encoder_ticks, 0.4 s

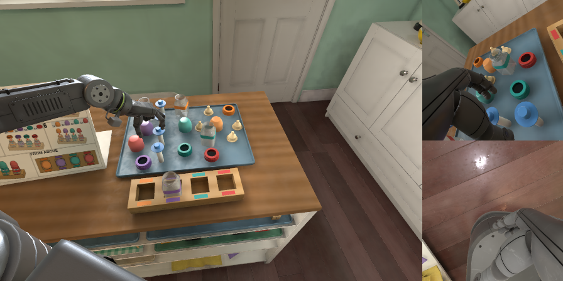R joints 0 27 -73 36 -27 11 -128, 181 -242 402, 47 68 -56, -40 -40 -83, 81, tips 13 -10 103, 18 89 104, 3 90 105, -11 90 102, -24 88 86. L joints 88 85 -101 105 98 -41 -18, 478 376 905, 0 -1 -100, -84 54 -1, 56, tips 13 -5 105, 20 -73 105, 6 -74 105, -8 -34 55, -18 -33 50. Torso joints 697. Base. Head 22 48. Camera 124 31 1365, 62 25 -74, 38 -93 0
2053,2355,1222,2452,1742,2173,589,81,13,-10,103,18,89,104,3,90,105,-11,90,102,-24,88,86,3046,3011,897,3241,3161,1581,1843,56,13,-5,105,20,-73,105,6,-74,105,-8,-34,55,-18,-33,50,697,0,0,2048,2299,2594

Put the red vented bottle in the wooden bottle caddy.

2053,2355,1222,2452,1742,2173,589,81,13,-10,103,18,89,104,3,90,105,-11,90,102,-24,88,86,3098,2894,840,2988,3044,1602,2139,56,13,-5,105,20,-73,105,5,-73,106,-8,-34,55,-17,-33,49,697,0,0,2048,2301,2594
